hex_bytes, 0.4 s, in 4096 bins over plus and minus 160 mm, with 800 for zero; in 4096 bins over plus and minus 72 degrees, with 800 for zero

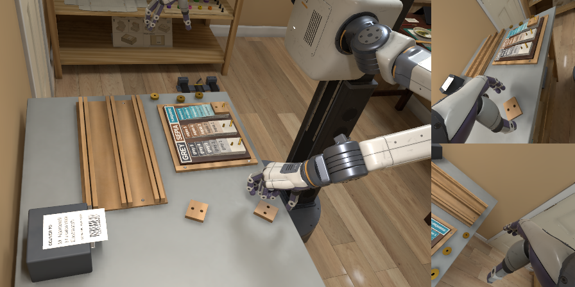R -47 539 1086, 0 100 0, -95 0 -30, 96, tips 15 -12 123, 21 106 124, 4 106 125, -13 107 122, -28 104 102. L 253 683 591, 0 100 0, 90 0 -45, 76, tips 15 -2 124, 24 -92 125, 7 -92 126, -10 -41 66, -21 -39 60. Camera 731, 11 67 74, 99 -17 0

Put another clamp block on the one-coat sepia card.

80080080080080080000080080080080080080080080080080080080080080080080E7FF93A8008008006068017D28007FF8408007FF83F800800800800800800800
